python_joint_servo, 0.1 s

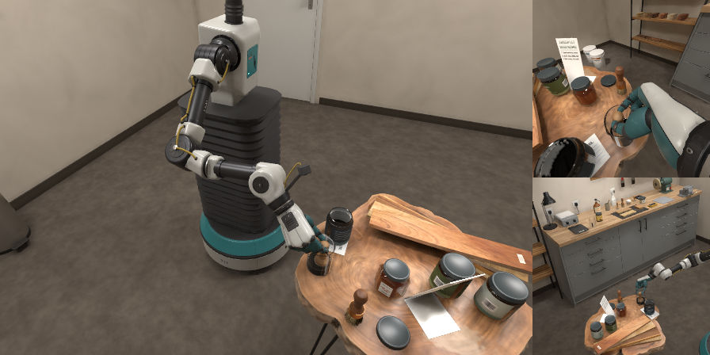R joints 8 53 95 28 -48 86, 553 -531 102, 55 32 -77, 50 -86 0, 10, tips 16 29 124, 15 63 126, 7 45 65, -10 42 57, -22 41 52. Torso joints 262. Camera 632 -1017 721, -34 69 -64, 91 42 -3
arm.servo_j([0.144, 0.922, 1.650, 0.493, -0.833, 1.501])
arm.gripper.move(0.010)
arm.move_thumb(0.016, 0.029, 0.124)
arm.move_index(0.015, 0.063, 0.126)
arm.move_middle(0.007, 0.045, 0.065)
arm.move_ring(-0.010, 0.042, 0.057)
arm.move_little(-0.022, 0.041, 0.052)
torso.move(0.262)

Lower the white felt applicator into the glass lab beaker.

arm.servo_j([0.146, 0.905, 1.635, 0.482, -0.823, 1.491])
arm.gripper.move(0.000)
arm.move_thumb(0.017, 0.036, 0.122)
arm.move_index(0.016, 0.055, 0.124)
arm.move_middle(0.006, 0.045, 0.065)
arm.move_little(-0.021, 0.040, 0.053)
